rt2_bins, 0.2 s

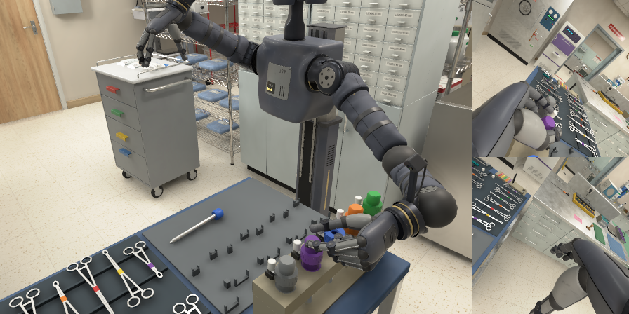R 541 6 393, 0 0 -100, 100 0 0, 96, tips 15 -12 123, 21 106 124, 4 106 125, -13 107 122, -28 104 102. L 556 613 186, 59 -78 -23, -80 -60 -2, 16, tips 14 -25 124, 15 -68 126, 7 -45 63, -10 -43 56, -22 -42 51. Base. Camera 924 926 590, -49 -74 -46, -83 56 -3

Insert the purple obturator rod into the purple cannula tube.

0 128 128 128 128 128 128 0 128 128 128 128 128 128 128 128 128 128 128 128 128 128 128 127 119 146 159 125 117 197 128 129 128 128 127 128 128 129 132 128 129 131 128 129 132 128 128 128
